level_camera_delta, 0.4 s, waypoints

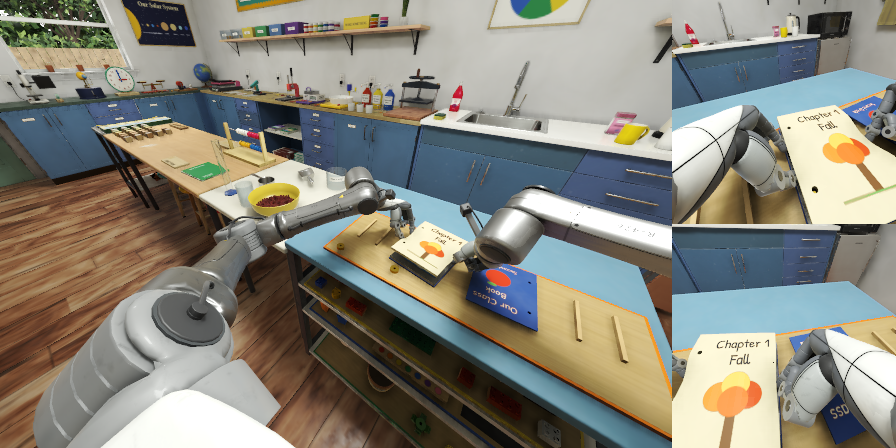R 325 446 426, -33 87 37, 92 21 34, 0, tips 22 48 87, 19 51 134, 6 47 81, -11 36 72. L 222 444 544, 35 87 -36, -72 0 -70, 18, tips 15 -26 134, 16 -75 135, 7 -47 80, -10 -35 73. Base. Camera 488, 0 60 80, 100 0 0

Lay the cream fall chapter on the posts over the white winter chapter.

R501506500500499500500t500501501i500501500m500500500r500500500 L502506500500499500499t499500500i500501500m500500500r500500500 B500500500
